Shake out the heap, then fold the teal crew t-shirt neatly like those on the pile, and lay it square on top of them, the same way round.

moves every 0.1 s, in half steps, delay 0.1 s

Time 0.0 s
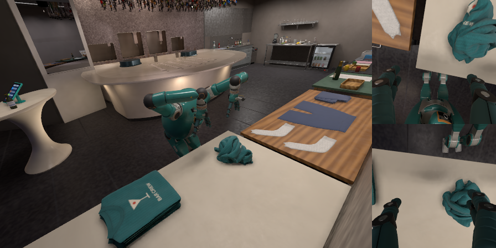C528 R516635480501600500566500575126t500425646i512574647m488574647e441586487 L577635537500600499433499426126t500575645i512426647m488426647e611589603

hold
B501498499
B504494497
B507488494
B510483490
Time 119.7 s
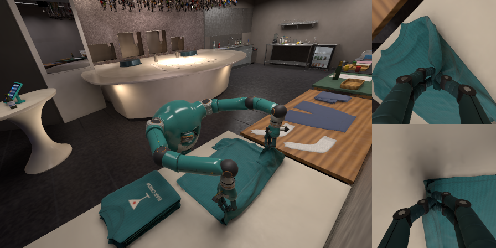C528 R531674373500600500435500576000t500493645i512505647m488504647e462623403 L611657457496600505494505400000t500510646i512494647m488495648e608615529

R484508517 L475518542501510503500e513508541
R486506518503500503500 L476520540501510503500e513506541
R486506518505500504500 L476522540501510503500
R484510517505498502500 L478524536501508503500
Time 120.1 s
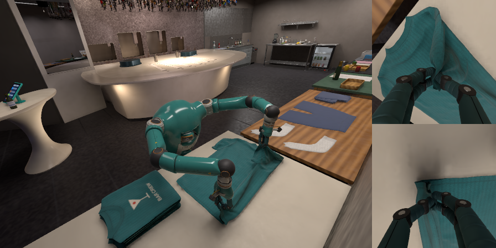C528 R527676376498600502434497575000t500493645i512505647m488504647e459624402 L605661466495600506487506401000t500510646i512494647m488495648e610616537

R485512515505500502500 L478528536501508503500
R486514516503500503500 L477530533502508501500
R487514514503500503500 L479532532500506500500
R488516512504500502500 L481536529499506502500
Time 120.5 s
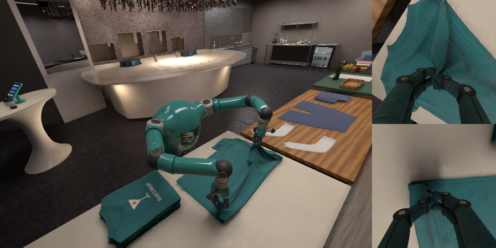C528 R524679380496600505434493575000t500493645i512505647m488504647e456626402 L601668474495600507481506402000t500510646i512494647m488495648e612618545

R488516512504500502500 L482538527499506502500
R489518510 L482542525500506500500
R491518511503500503500 L483540523500504500500
R492516508 L487532519501504503500
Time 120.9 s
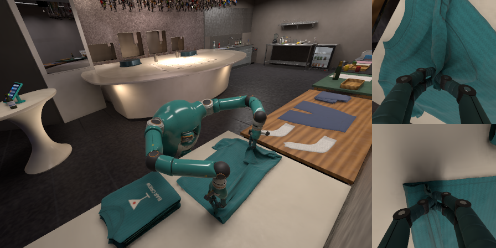C528 R522682383494600507434491575000t500493645i512505647m488504647e454628401 L597676480495600507477505403000t500510646i512494647m488495648e613621550

R496512505 L493522510
L496512505500502500500
hold
R500500500
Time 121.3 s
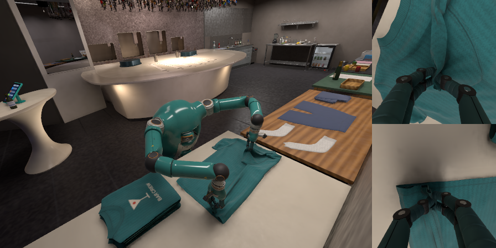C528 R521684384493599508434489575000t500493645i512505647m488504647e453628401 L595680482494600507475505403000t500510646i512494647m488495648e613622551

hold
L501502498
R500508500499500497500 L503514497498500499500
R501516498495500496500 L507528494497500497500
R502520496495500496500 L508532492497500497500
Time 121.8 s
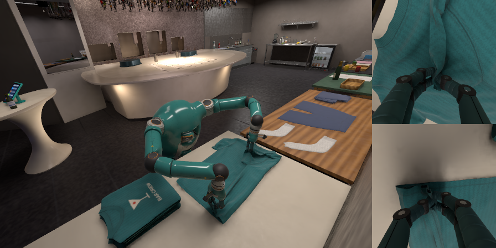C528 R521686383495600506434492575000t500493645i512505647m488504647e452629401 L596683481495600506475505403000t500510646i512494647m488495648e613623551

R503518497495500496500t500526484i500478488m500479488 L506530492497500497500t500471483i500521488
R503510499t500517489i500487492m500488492 L504520495t500480488i500513492m500514491
R500504500t500498497i500504498m500505498 L501506498498500499500t500499496i500496497m500496497
Rt500485500i500517500m500517500 Lt500513499i500485499m500484499
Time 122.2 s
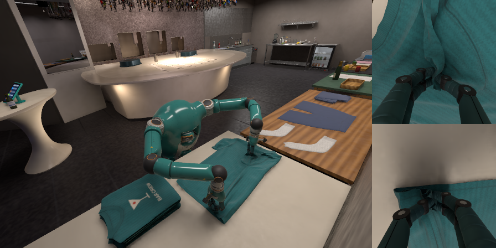C528 R521688383497600504434495575000t500492644i512506646m488506646e451630401 L597688480497600504475504403000t500509645i512493646m488493647e613625551

Rt500482501i500519500m500519500 Lt500516501i500483501m500482500
Rm500516501 Lt500516501i500485501m500484500
Rt500494500i500507500m500507500 Lt500506501i500493501m500493501
Rt500499500i500501500m500502500 Lt500501500i500498500m500498500
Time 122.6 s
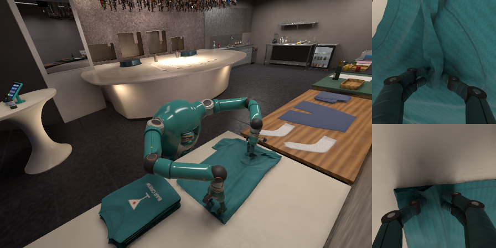C528 R521689383497600504434495575031t500476645i512523646m488524646e451630401 L597687480497600504475503403032t500526645i512476647m488476646e613625551

Rm500499500 Li500501500m500501500
Lt500499500m500501500
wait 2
R500486500e500486500 L500486500e503488499
R500472500 L500472500e499482502
R500456500 L500456500500502500500e498480499
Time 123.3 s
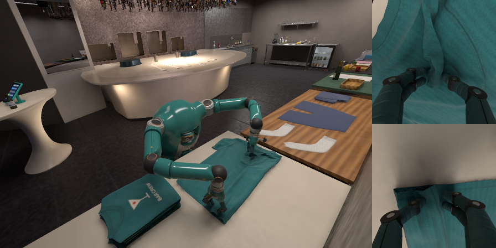C528 R521687383497600504434495575030t500476645i512523646m488523646e451628401 L597686480497600504475503403031t500524645i512477647m488477647e613623551

R500446500 L500446500498506499500
R496444505498500499500 L497440501497512497500
R491446511496500498500 L495442502495520496500
R485446515 L494444504493524495500
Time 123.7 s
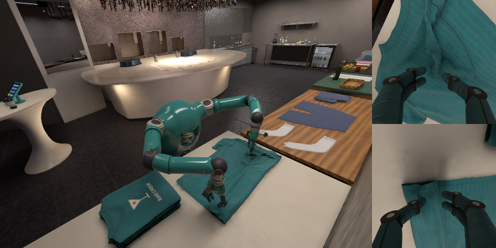C528 R521676384497600503434496575030t500476645i512523646m488523646e450623401 L596674480499600503469502405030t500524645i512477647m488477647e612618552

R480448522498500499500 L490448507493524495500
R477454527498500499500 L488452508493522495500
R474458530498500499500 L488454508495522496500
R470460533499500497500 L488458508495520496500
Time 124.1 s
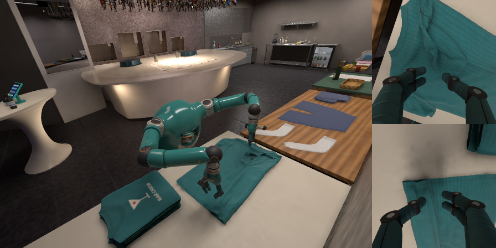C528 R516665389499600501434498575030t500476645i512523646m488523646e444618401 L594663482503600497452499412030t500524645i512477647m488477647e612614555

R470466533e463476504 L486464507495518496500e498492505
R477474527498500499500 L489472506497514497500e497486507
R483482519 L493482506498510499500
R491492511 L497490501498506499500
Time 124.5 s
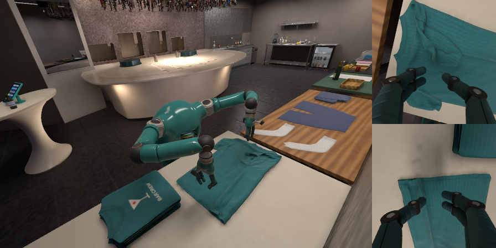C528 R511658395500600499434501575030t500476645i512523646m488523646e437614401 L592655483505600494442498419030t500524645i512477647m488477647e611612557

hold
hold
hold
B499500500
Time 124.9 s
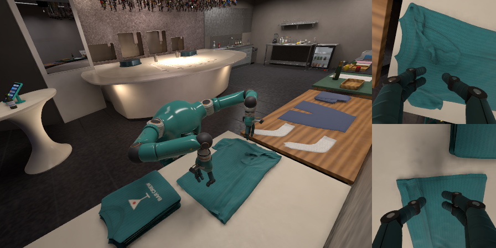C528 R510657396500600500434500575030t500476645i512523646m488523646e437614402 L592655483506600493440498420030t500524645i512477647m488477647e611611557

B491500500
B478499500
B463498500
B451498501
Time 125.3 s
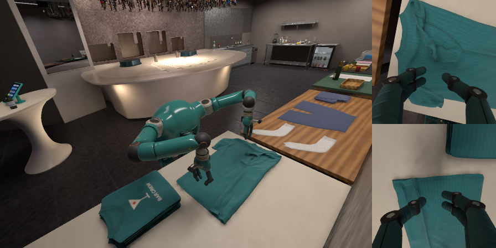C528 R505658402499600500434500575030t500476645i512523646m488523646e432614408 L586655489505600494440498420030t500524645i512477647m488477647e605612563

B445498501
B445498500
B450498500
B460498500
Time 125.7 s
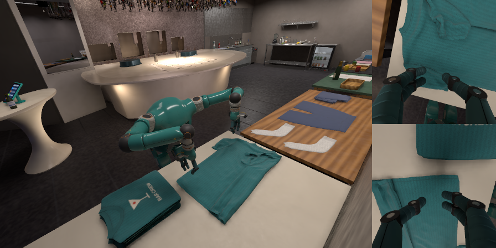C528 R489657421500600500434500575030t500476645i512523646m488523646e416614426 L570655508506600493440498420030t500524645i512477647m488477647e590612581

B474499500
hold
hold
R505504493
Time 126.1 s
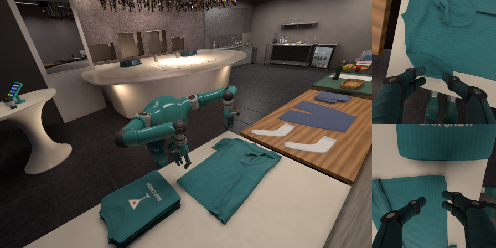C528 R485657426500600500434500575030t500476645i512523646m488523646e412614431 L566655513506600493440498420030t500524645i512477647m488477647e586611587

hold
hold
hold
hold
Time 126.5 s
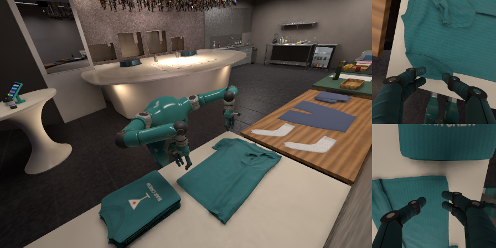C528 R485657425500600500434500575030t500476645i512523646m488523646e412614431 L566655513506600493440498420030t500524645i512477647m488477647e586612586

hold
hold
R498504504t500497500i500503500m500503500 L498504504500492500500t500504500i500496500m500496500
R496508505 L497508507500484500500t500507500i500493500m500493500
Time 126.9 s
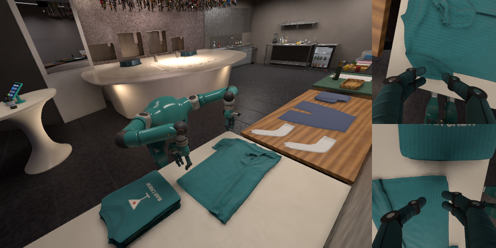C528 R485658426500600500434500575030t500476645i512523646m488523646e412614431 L566655513506600493442498418032t500525645i512476647m488476647e586612586

R493512506 L496512509499476502500
R492514508 L493516510501470503500
R494516508 L494516513501466503500
R494516508 L494516513501466503500
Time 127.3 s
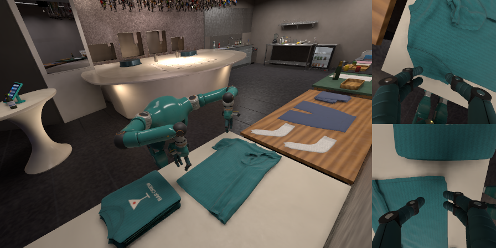C528 R483661427500600500434500575035t500473645i512526646m488526646e410615431 L565658515505600495461497408044t500531645i512470647m488470647e586612588

R493516510 L494516513499466502500
R492516509 L493516512499466502500
R492516508 L492516514501468503500
R492516508 L494518513501468503500
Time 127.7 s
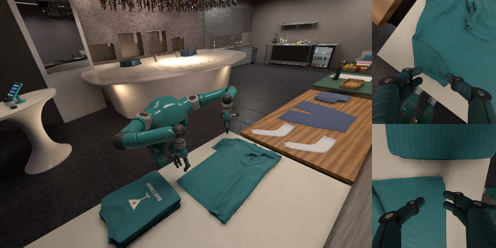C528 R482664429500600500434500575035t500473645i512526646m488526646e408617431 L563662518505600496485497401044t500531645i512470647m488470647e586613590

R493516510 L494518513501466503500
R493516510 L493516512501466503500
R492516509 L493516512502468501500
R492516508 L494516513500468500500
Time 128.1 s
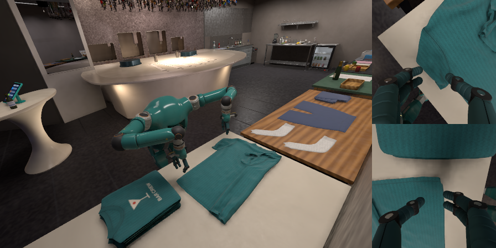C528 R480668431500600500434500575035t500473645i512526646m488526646e406618431 L562665521504600498511498401044t500531645i512470647m488470647e586613592

R494516508 L494516513499466502500
R493516510 L494516513501466503500e498496510
R492516509 L493516512501468503500
R492516508 L493516512499468502500
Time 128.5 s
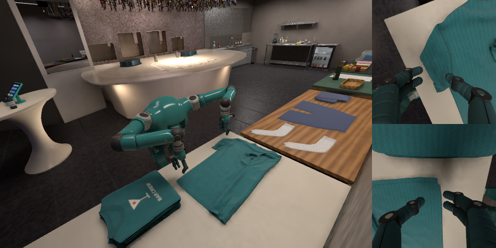C528 R479671433500600500434500575035t500473645i512526646m488526646e404619431 L561669524503600499535498406044t500531645i512470647m488470647e585613594

R494516508 L494518513499466502500
R493516510 L494516515501466503500
R492516509 L494516515501468503500
R492514508 L493516512501470503500
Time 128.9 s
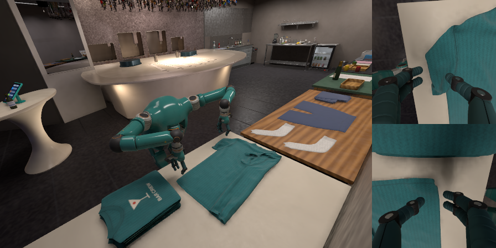C528 R477675435500600500434500575035t500473645i512526646m488526646e403620431 L559673527501600500558499418044t500531645i512470647m488470647e585614597

R495512507 L494512508499474502500
R496508505 L498508505500482500500
L500504504500492500500
R500502500 L499502502
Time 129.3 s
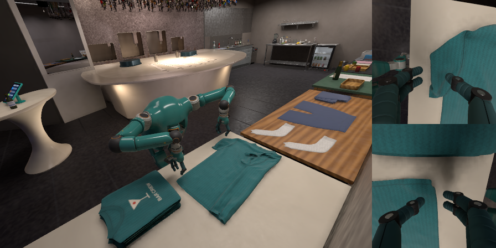C528 R476677436500600500434500575035t500473645i512526646m488526646e402621431 L558675528500600500569500427044t500531645i512470647m488470647e585614598

hold
hold
R500506500 L500508500500498500500
R501514498500498500500 L500516500
R501524498 L500526500
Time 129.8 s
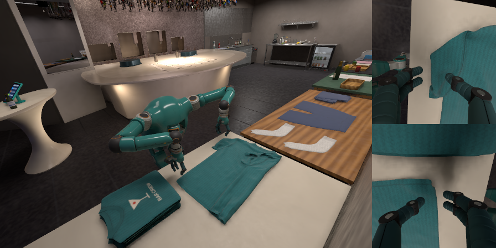C528 R476678436500600500434500575035t500473645i512526646m488526646e402622431 L558676528500600500569500428044t500531645i512470647m488470647e585615598

R502530496500498500500 L501532498500498500500
R503532497e503504499 L501536498
R503530497501496498500e504504500 L500536500500498500500
R503530499 L502534501500498500500
